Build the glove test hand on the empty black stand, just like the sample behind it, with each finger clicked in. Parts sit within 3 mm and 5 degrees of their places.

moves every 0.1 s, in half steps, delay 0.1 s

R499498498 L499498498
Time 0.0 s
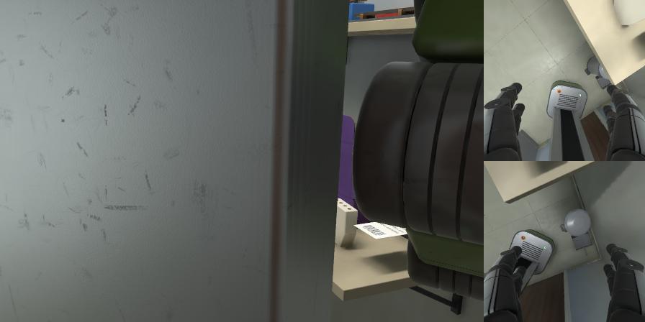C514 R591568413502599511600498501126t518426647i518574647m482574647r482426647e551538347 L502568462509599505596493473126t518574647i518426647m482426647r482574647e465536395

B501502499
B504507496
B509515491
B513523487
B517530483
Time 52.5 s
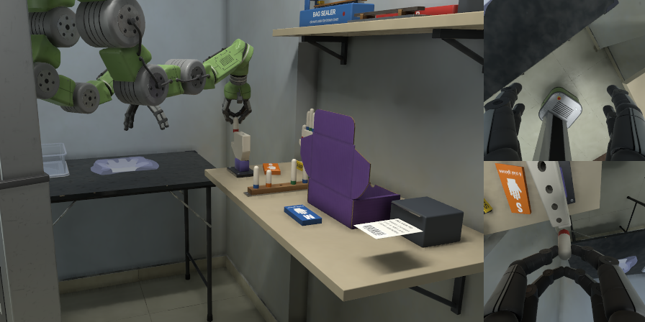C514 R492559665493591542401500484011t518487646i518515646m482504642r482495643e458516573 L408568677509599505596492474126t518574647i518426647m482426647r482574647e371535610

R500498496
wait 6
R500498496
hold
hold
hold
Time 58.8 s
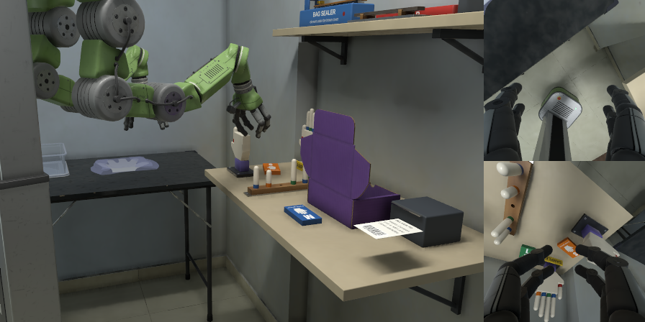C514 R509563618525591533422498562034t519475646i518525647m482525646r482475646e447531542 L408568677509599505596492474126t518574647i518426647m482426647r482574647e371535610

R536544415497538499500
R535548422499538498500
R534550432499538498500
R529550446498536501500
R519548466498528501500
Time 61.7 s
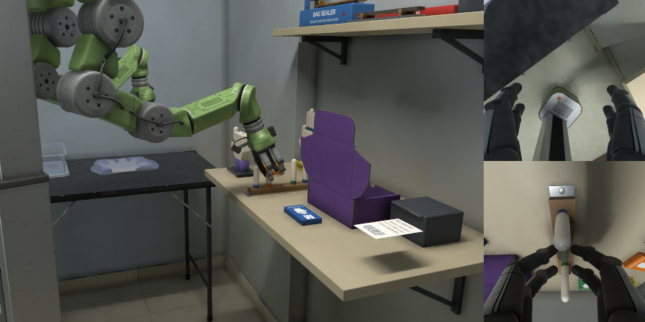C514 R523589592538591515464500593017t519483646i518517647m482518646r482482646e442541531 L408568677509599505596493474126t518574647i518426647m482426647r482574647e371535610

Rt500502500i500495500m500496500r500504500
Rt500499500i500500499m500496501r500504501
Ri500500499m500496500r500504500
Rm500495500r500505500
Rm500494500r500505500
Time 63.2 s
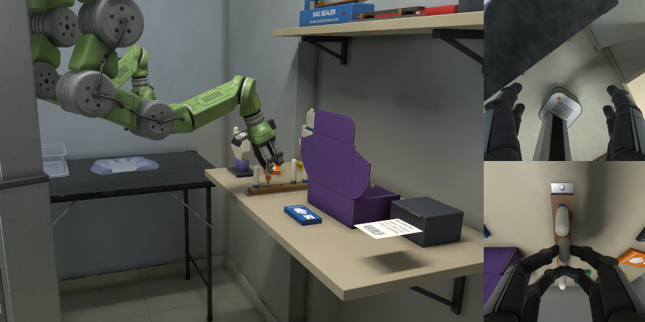C514 R522583593537591517458500591009t519488645i518513645m482504645r482495645e442539531 L408568677509599505596493474126t518574647i518426647m482426647r482574647e371535610

R481468543500464500500
R476464550500464500500
R473462553500464500500
R472460556500462500500
R473454558501464502500
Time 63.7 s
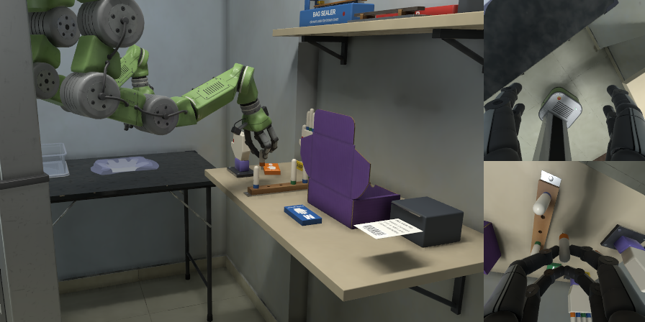C514 R516575605530591528430501572009t518488645i518513645m482504645r482495645e444536535 L408568677509599505596493474126t518574647i518426647m482426647r482574647e371535610

R473454558501464502500
R473452558500464500500
R473452558500462500500
R473452558501462502500
R473454558501464502500
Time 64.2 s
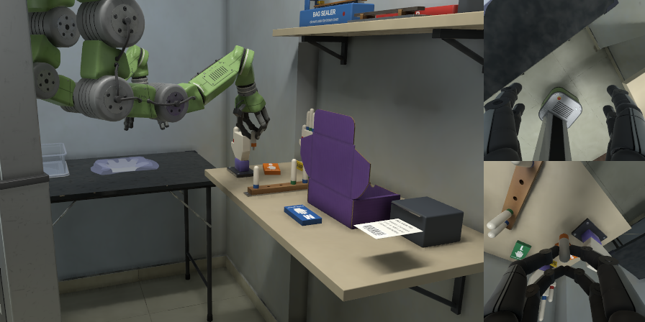C514 R509562622518592536410501543009t518488645i518513645m482504645r482495645e450530544 L408568677509599505596493474126t518574647i518426647m482426647r482574647e371535610

R475454557500464500500
R476458556500466500500
R481464552502470499500
R486476540503476501500
R490488525501484502500
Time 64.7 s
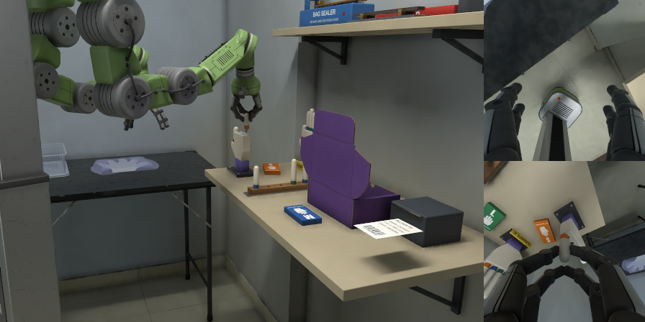C514 R502551639505592540401500511009t518488645i518513645m482504645r482495645e455520556 L408568677509599505596493474126t518574647i518426647m482426647r482574647e371535610

R496494511
R498498501502498499500
hold
Rt501533479i499453464
hold
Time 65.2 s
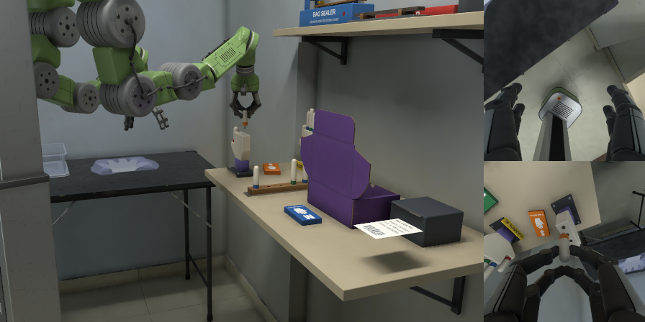C514 R501550643501591540400500504009t518488645i518513645m482504645r482495645e457518559 L408568677509599505596492474126t518574647i518426647m482426647r482574647e371535610

hold
hold
hold
R500498496
hold
R500500496
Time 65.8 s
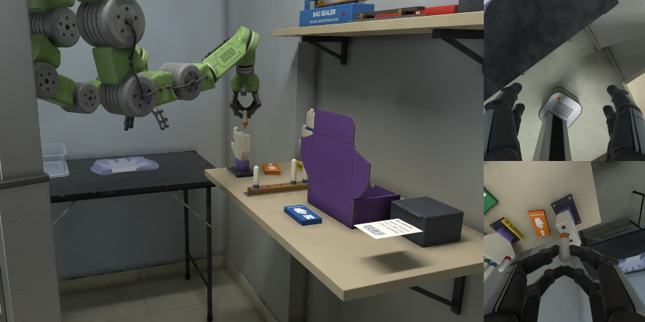C514 R501550643502591541400500504009t519488645i518513645m482504645r482495645e457518559 L408568677509599505596492474126t518574647i518426647m482426647r482574647e371535610

hold
hold
hold
R499514498
R501530497501500502500
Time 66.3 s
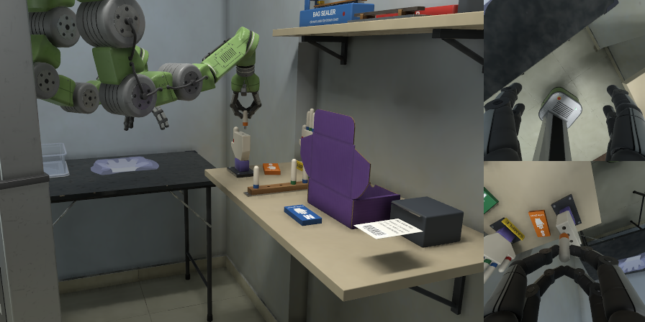C514 R501550643502591541400500504009t519488645i518513645m482504645r482495645e457518559 L408568677509599505596492474126t518574647i518426647m482426647r482574647e371535610

R501532497
R501524497
R499512498
hold
hold
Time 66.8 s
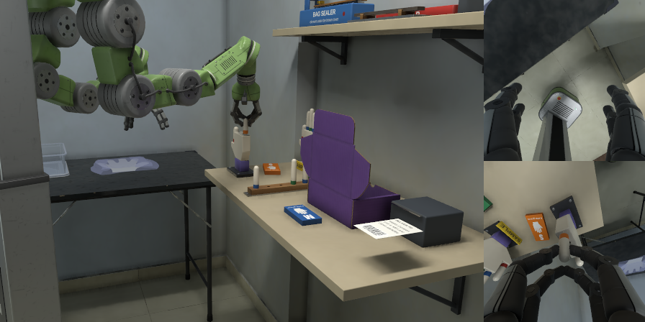C514 R501557643501591541400499504009t519488645i518513645m482504645r482495645e457522558 L408568677509599505596492474126t518574647i518426647m482426647r482574647e371535610

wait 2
R498510496
R498520496
R499524498
R500532496
R500542496
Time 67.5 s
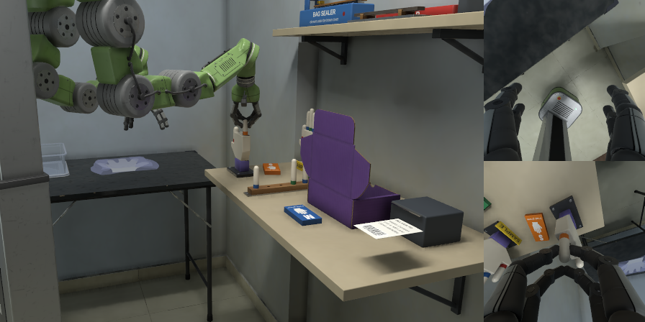C514 R501558643501591542400500504009t519488645i518513645m482504645r482495645e456523558 L408568677509599505596492474126t518574647i518426647m482426647r482574647e371535610

R501548497498500501500t500534478i500454465
R499548498
R500544496
R501530497
R499512498
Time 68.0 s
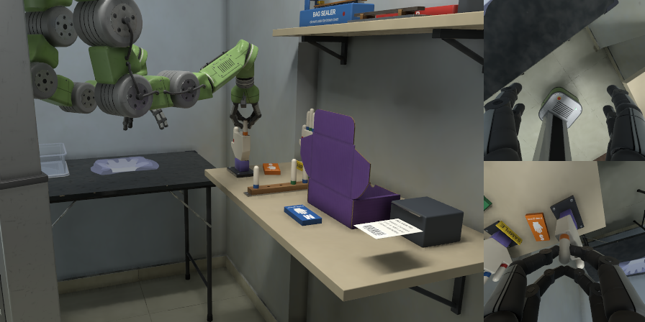C514 R501559643503591542400501504008t518488645i518513644m482504645r482495645e456523558 L407568677509599505596492474126t518574647i518426647m482426647r482574647e371535610

R499498498
R499486498
R498484496
hold
hold
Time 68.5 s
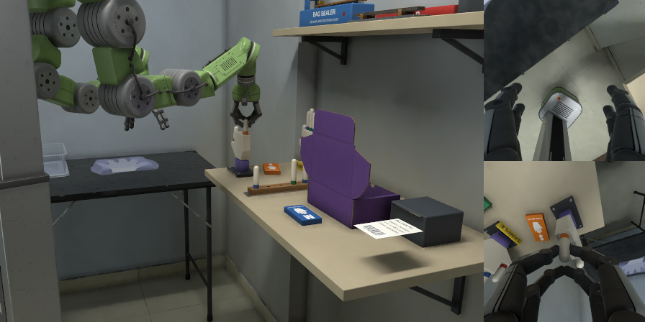C514 R502557643501591541400499504009t519488645i518513645m482504645r482495645e456522558 L408568678509599505596493474126t518574647i518426647m482426647r482574647e371535610

hold
hold
hold
hold
hold
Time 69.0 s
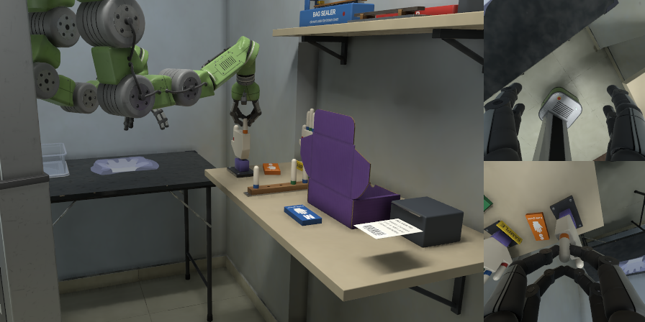C514 R501557643501591541400500504009t519488645i518513645m482504645r482495645e456522558 L408568677509599505596492474126t518574647i518426647m482426647r482574647e371535610

hold
R498502496t500526485i500462476m500465474r500535474
R499508498t500510496i500485494m500486493r500514493
R499508498499500498500t500499500i500500501m500500501r500500501
Rt500499500i500501500m500501500r500499500
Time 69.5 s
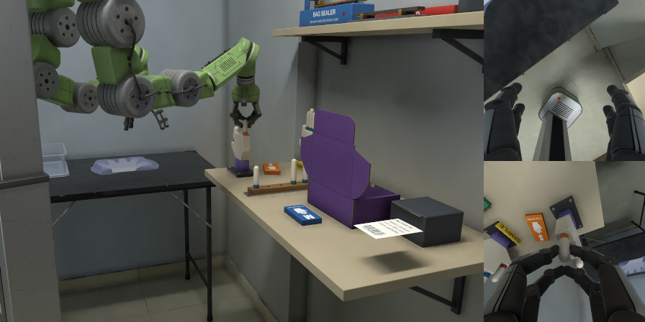C514 R501558643501591541400500504010t519487645i518514645m482505645r482494645e456523558 L408568677509599505596492474126t518574647i518426647m482426647r482574647e371535610

R498500496t500499499i500501499m500501499r500499499
Rt500499499i500502499m500501499r500499499
Rt500495500i500505500m500507500r500493500
R499496498t500489501i500511501m500515501r500486501
R499478498t500491501i500509501r500486501
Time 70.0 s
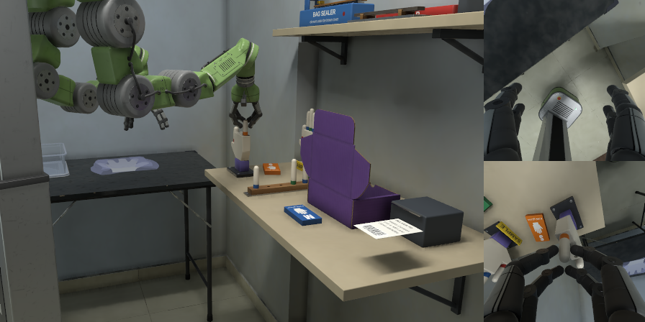C514 R501558643502591541400500504019t519483645i518518645m482510645r482490645e456523558 L408568677509599505596492474126t518574647i518426647m482426647r482574647e371535610

R499460494500504500500t500496501i500504501m500511501
R503454483500514500500
R508460471500526500500r500498500
R513474454500534500500
R517486440500536500500m500501500r500499500
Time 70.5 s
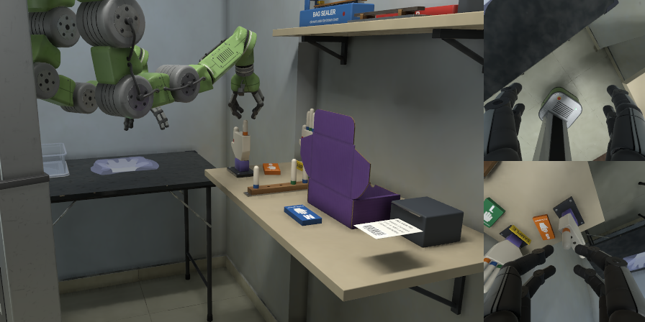C514 R503549639508591540402500518031t519477646i518524647m482523646r482477646e455519556 L408568677509599505596492474126t518574647i518426647m482426647r482574647e371535610

R517500431500536500500
R519510426500536500500
R518520424500536500500
R516526423498534501500
R516534423498536501500
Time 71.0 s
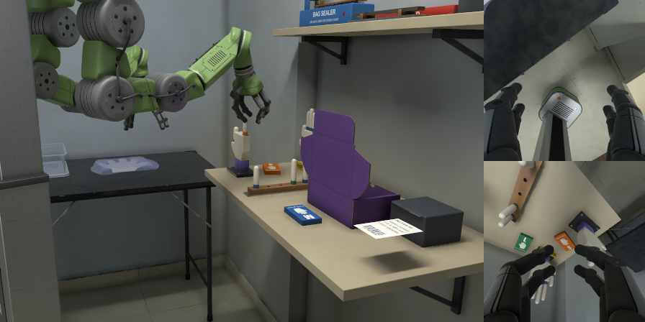C514 R508551619521591536414500551031t519477646i518524647m482523646r482477646e449524545 L408568677509599505596492474126t518574647i518426647m482426647r482574647e371535610

R514538424500536500500
R510544426500536500500
R509546431498536501500
R507552437498536501500
R505554442500536500500
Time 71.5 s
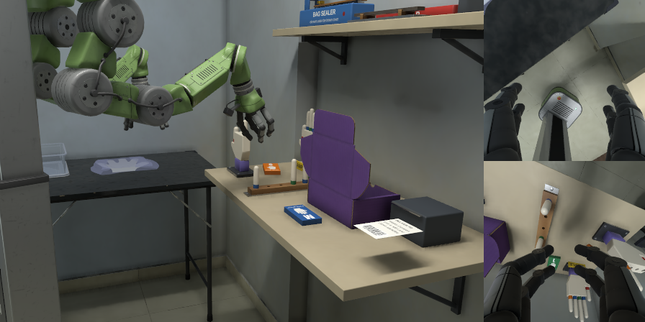C514 R512563599531591526436500577031t519477646i518524647m482523646r482477646e442531533 L408568677509599505596492474126t518574647i518426647m482426647r482574647e371535610

R504556449499536498500
R502558459497534499500
R502554472498526501500
R501548484500518500500
R499542494
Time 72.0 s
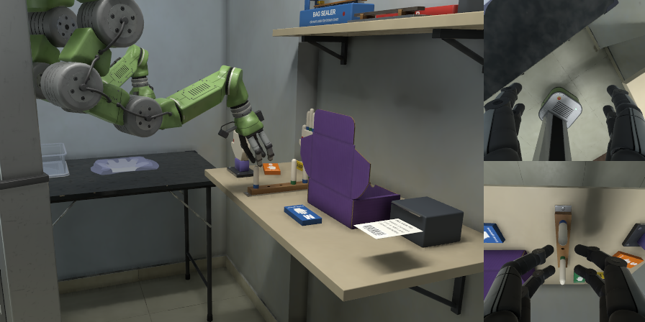C514 R513578588537591516461500592031t519477646i518524647m482523646r482477646e436537526 L408568677509599505596492474126t518574647i518426647m482426647r482574647e371535610

R498536496
R499520498
R499506498
hold
hold
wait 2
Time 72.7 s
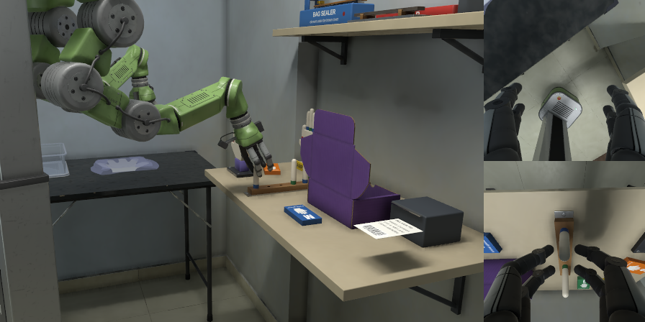C514 R513585588538591515463500593031t519477646i518524647m482523646r482477646e435539525 L408568677509599505596493474126t518574647i518426647m482426647r482574647e371535610

hold
R497500499t499505500i500495500m500495500r500504500
hold
Ri500495500r500504500
R496498497t500505500i500495500m500495500r500504500
Ri500495500m500495500r500504500
Rt500505500i500495500m500495500r500504500
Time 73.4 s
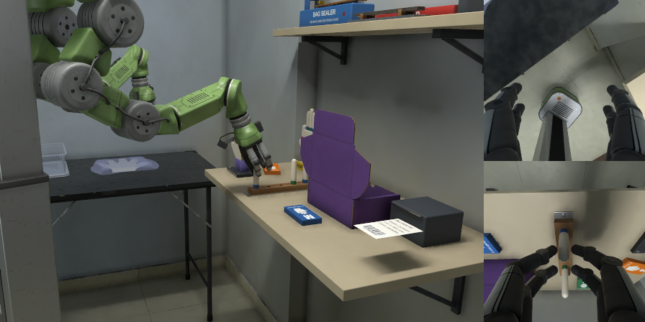C514 R513585588538591515463500593018t518483646i518518647m482518647r482481646e434539525 L408568677509599505596493474126t518574647i518426647m482426647r482574647e371535610

Rt500505500i500495500m500495500r500504500
Rt500505500i500495500m500495500r500504500
Rt500499500i500500499m500495500r500504500
Ri500500499m500495500r500505500
Rm500495500r500505500
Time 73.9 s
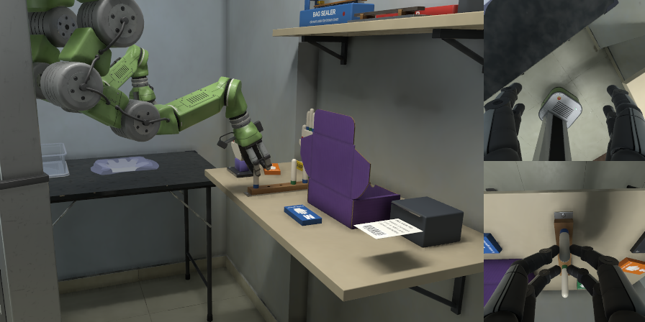C514 R513585588538591515463500593014t518486647i518515647m482510647r482487646e434539525 L408568677509599505596492474126t518574647i518426647m482426647r482574647e371535610

Rm500495500r500505500
Rm500496500r500505500
Rm500497500r500505500
Rt500508497i500490496m500490495r500509495
R499496498t500522489i500470484m500470481r500529482
R499478498t500533479i500455468m500456463r500542465
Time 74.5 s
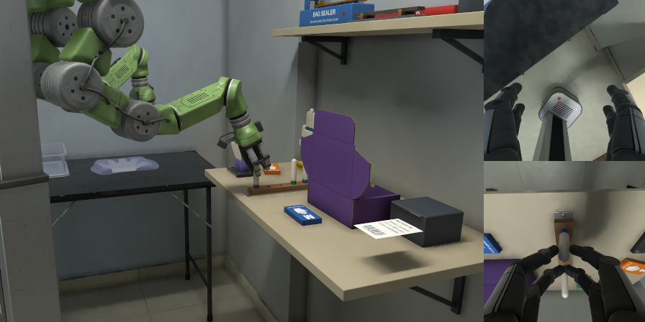C514 R513585588538591515463500593013t518486647i518515646m482506647r482493647e434539525 L408568677509599505596492474126t518574647i518426647m482426647r482574647e371535610

R498460501500498500500t500535476i500453463m500454458r500545460
R493456508500486500500t500534477i500454464m500455459r500544461e507502505 Le500498500
R485458519500472500500t500533478
R476460532500466500500r500544462
R468460545501464502500
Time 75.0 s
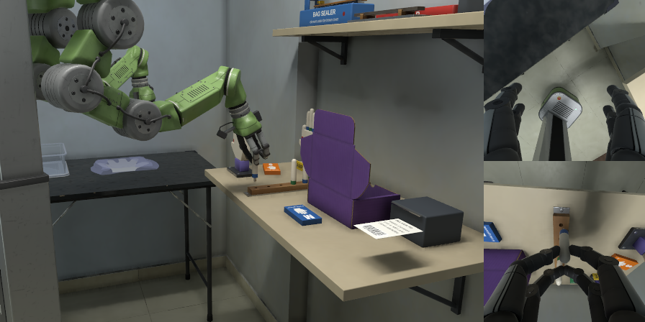C514 R511576590536591519453500588008t518489645i518513645m482503646r482495645e435539526 L408568677509599505596493474126t518574647i518426647m482426647r482574647e371535610

R464462553501462502500
R462460559500462500500
R460458564500464500500
R462454568500464500500
R466450570501462502500
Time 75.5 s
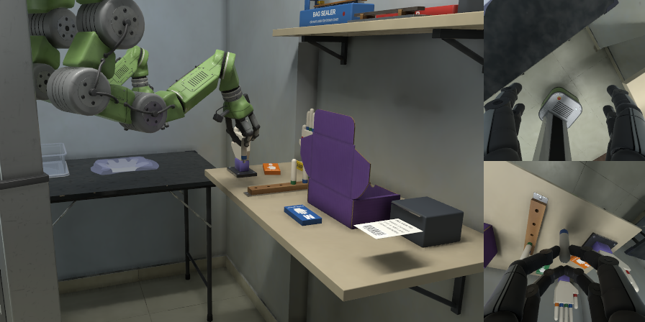C514 R501565606527591530426500567008t518489645i518513645m482503646r482495645e438534532 L408568677509599505596493474126t518574647i518426647m482426647r482574647e371535610

R467448574501462502500
R473448576502464499500
R478448578502464499500
R487452578501464502500
R493456577501464502500
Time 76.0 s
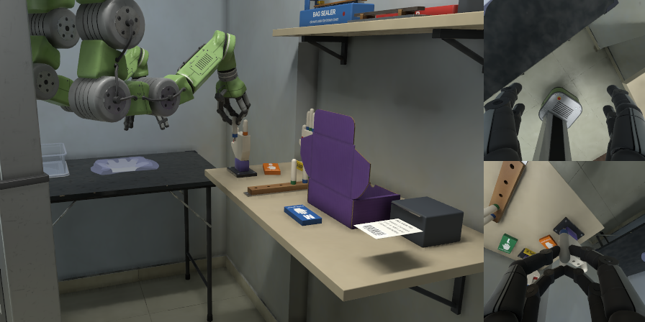C514 R493551627515592537407501537008t518489645i518513645m482503646r482495645e445526546 L408568677509599505596493474126t518574647i518426647m482426647r482574647e371535610

R506468571502466499500
R517480561502468499500
R519496544503476501500
R519506524503486501500
R512508507502494499500
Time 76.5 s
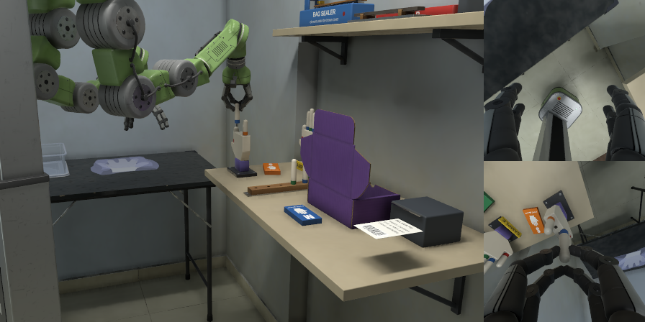C514 R495545646502592540400499507008t518489645i518513645m482503646r482495645e454516561 L408568677509599505596493474126t518574647i518426647m482426647r482574647e371535610

hold
hold
hold
hold
hold
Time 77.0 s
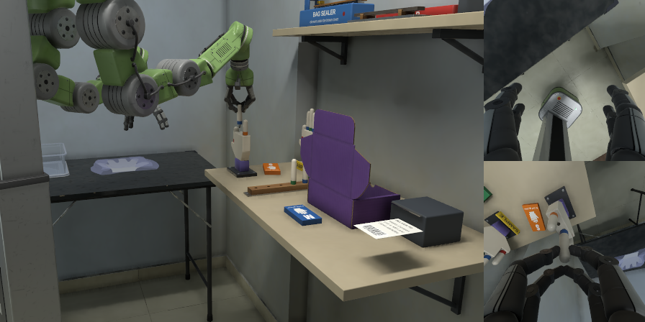C514 R496546648502591540400500504008t518489645i518513645m482503646r482495645e456516562 L408568677509599505596492474126t518574647i518426647m482426647r482574647e371535610

hold
hold
hold
R509506496
R520514495501500502500
R518520496
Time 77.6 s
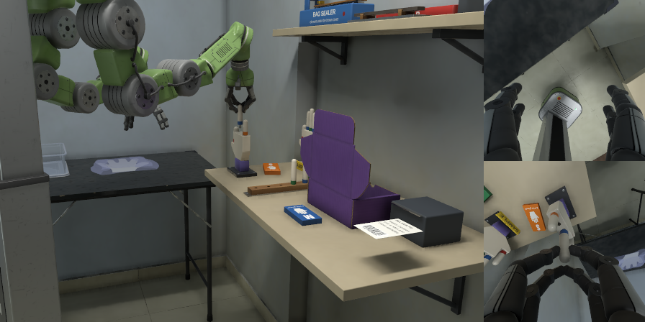C514 R497546648502591540400500505008t518489645i518513645m482503646r482495645e456516562 L408568677509599505596492474126t518574647i518426647m482426647r482574647e371535610

R507524496
R500522496
R498516496500500500500
R498508496
hold
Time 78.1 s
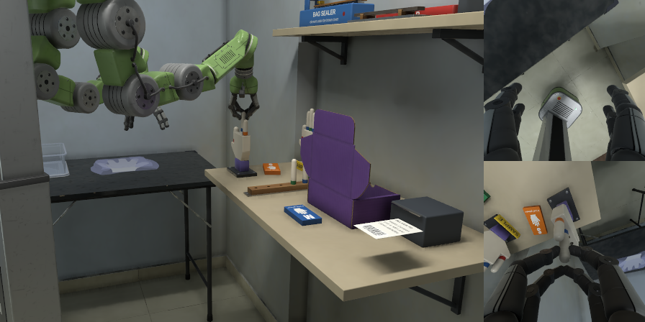C514 R500552647501591541400499504008t518489645i518513645m482503646r482495645e457519561 L408568677509599505596492474126t518574647i518426647m482426647r482574647e371535610

hold
hold
Rt501533479i499453463
hold
R499498498
hold
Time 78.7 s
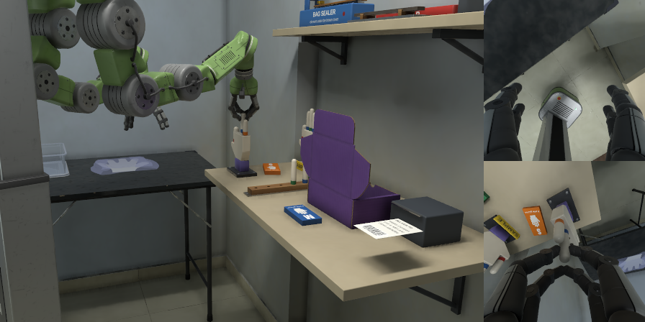C514 R500553647501591540400499504008t519489645i518513645m482503646r482495645e457519561 L408568677509599505596492474126t518574647i518426647m482426647r482574647e371535610

R499500498
R498510496
R500520496
R501524497
R500532496
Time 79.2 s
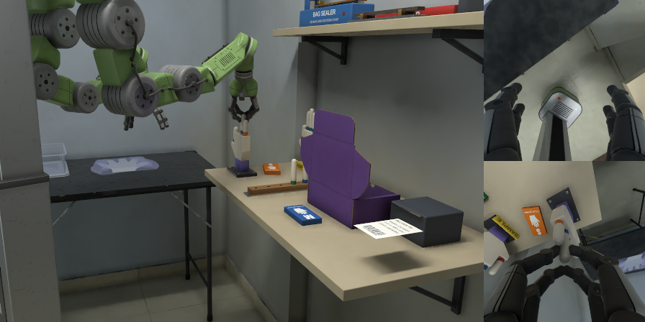C514 R500554647501591541400499504008t519489645i518513645m482503646r482495645e457520561 L408568677509599505596492474126t518574647i518426647m482426647r482574647e371535610

R500542496
R501550497t500533478i500454466
R501550497
R501546497
R501530497
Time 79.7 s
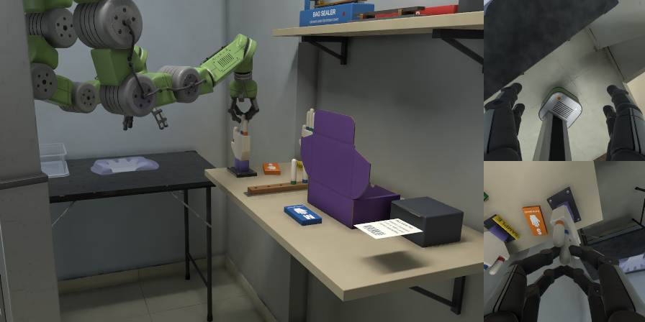C514 R499555647502591542400500505008t518489644i518513644m482503646r482495645e457521561 L407568677509599505596492474126t518574647i518426647m482426647r482574647e371535610

R501514497
R501500497
R500488496
R498486496
L497496495
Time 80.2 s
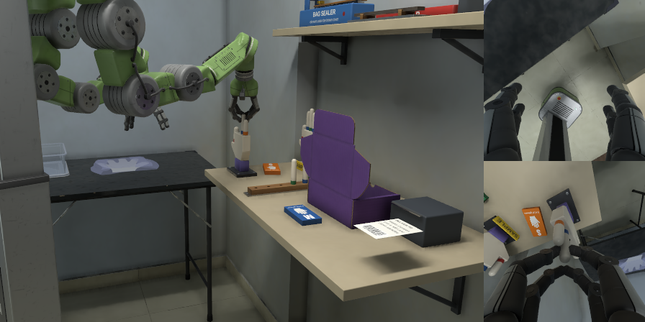C514 R500554648500592540400499504008t519489645i518513645m482503646r482495645e457519562 L408568678509599505596493474126t518574647i518426647m482426647r482574647e371535610

hold
hold
hold
hold
hold
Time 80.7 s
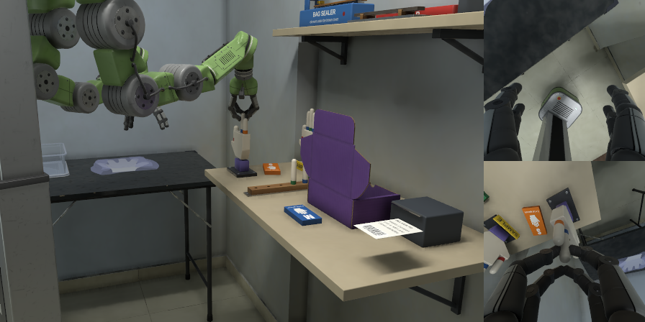C514 R499553647501591541400499504008t519489645i518513645m482503646r482495645e457519561 L408568677509599505596492474126t518574647i518426647m482426647r482574647e371535610

R498502496500498500500t500518491i500473486m500473483r500526484
R498506496t499500500i500499500m500499500r500501500
R498504496t500499500i500501500m500501500r500499500
Rt500499500i500501500m500501500r500499500
Rt500499499i500501499m500501499r500499499
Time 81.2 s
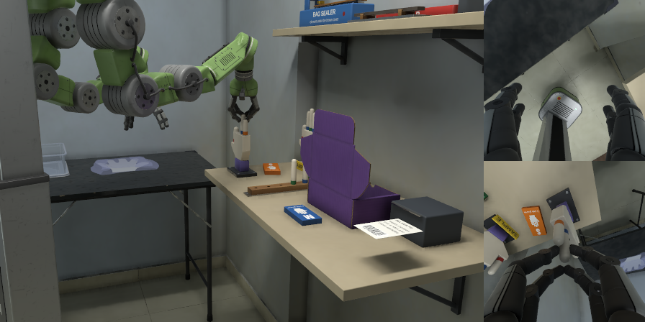C514 R499554647500591541400499504013t518486645i518515646m482506647r482492646e457519561 L408568677509599505596492474126t518574647i518426647m482426647r482574647e371535610

Rt500498499i500502499m500502499r500499499
Rt500490500i500509500m500512500r500488500
R498496496t500488501i500510501m500516500r500486501
R500478496t500491502i500507501m500515501
R502460495500504500500t500498501i500502501r500493501
R506454486502514499500t500502500
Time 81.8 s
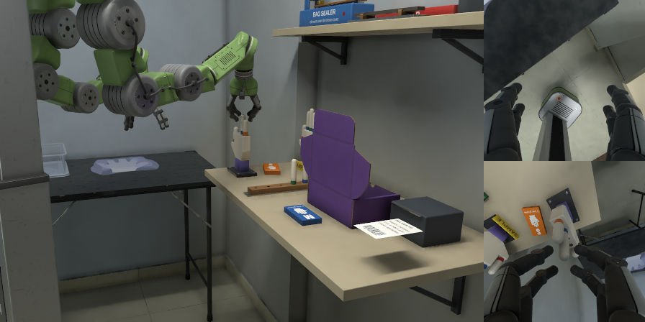C514 R499552647500591541400499504033t518475646i518524646m482519646r482480646e457519561 L408568677509599505596492474126t518574647i518426647m482426647r482574647e371535610

R514458473502526499500t500502500
R522474458500534500500r500499500
R527490447500536500500
R534508437500536500500
R539520434502536499500
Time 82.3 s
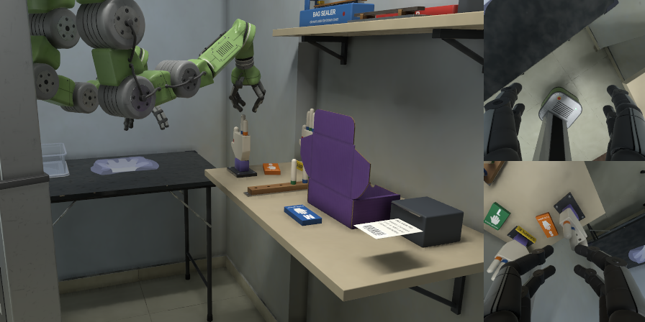C514 R504544639511591540404499528031t518476646i518524647m482523647r482477647e455517557 L408568677509599505596492474126t518574647i518426647m482426647r482574647e371535610

R545530433500536500500
R551538431500536500500
R555544431499536498500
R559546433499536498500
R560550437499536498500
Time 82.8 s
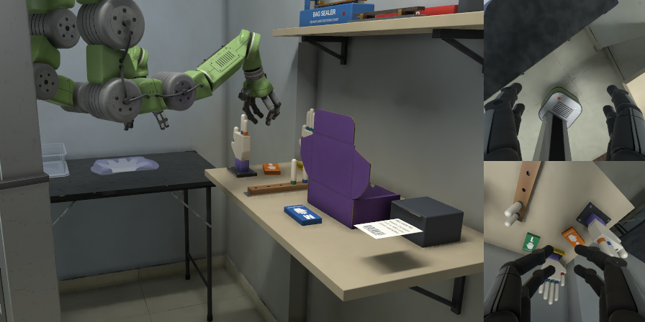C514 R518553621524591534419499559031t518476646i518524647m482523647r482477647e454524547 L408568677509599505596492474126t518574647i518426647m482426647r482574647e371535610

R562554440499536498500
R565552446501536497500
R562552449501536497500
R552550457499536498500
R541546466499534498500
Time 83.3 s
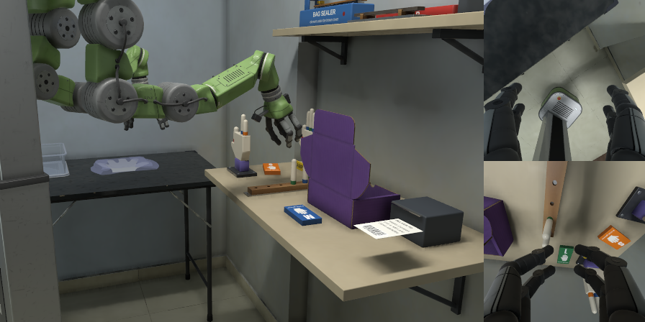C514 R536568605535590524444499583031t518476646i518524647m482523647r482477647e456530542 L408568677509599505596492474126t518574647i518426647m482426647r482574647e371535610

R524538477501526497500
R509534487501518497500
R500534496499510498500
R497534499
R499520498
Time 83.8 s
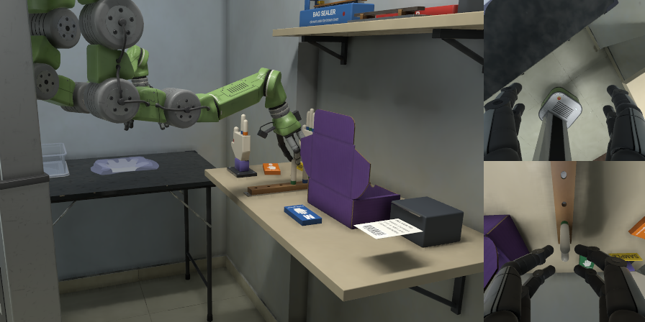C514 R542579599540590516463500593031t518476646i518524647m482523647r482477647e457534542 L408568677509599505596493474126t518574647i518426647m482426647r482574647e371535610

hold
hold
hold
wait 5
R498498501
hold
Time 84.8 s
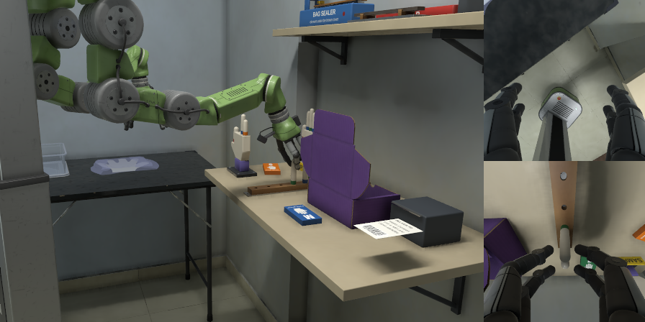C514 R542582599540590515463500593031t518476646i518524647m482523647r482477647e457535542 L408568677509599505596493474126t518574647i518426647m482426647r482574647e371535610

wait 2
R497498499t500504500i500495500m500495500r500505500
R498496501
Rt500504500i500495500m500495500r500505500
Rt500504500i500495500m500495500r500505500
Rt500504500i500495500m500495500r500505500
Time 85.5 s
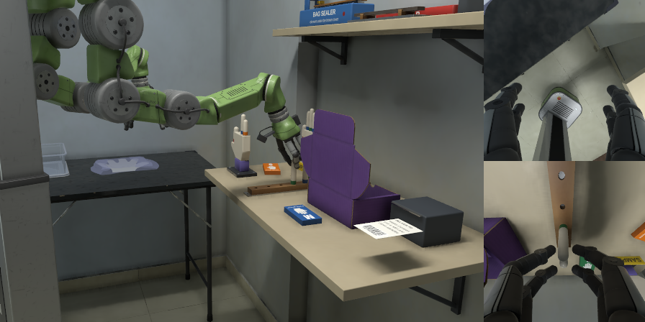C514 R542581600540590515463500593023t518480646i518520647m482519647r482481647e457535542 L408568677509599505596493474126t518574647i518426647m482426647r482574647e371535610

Rt500504500i500495500m500495500r500505500
Rt500504500i500495500m500495500r500505500
Rt500504500i500495500m500495500r500505500
Rt500499500i500499500m500495500r500505500
Rm500495500r500505500
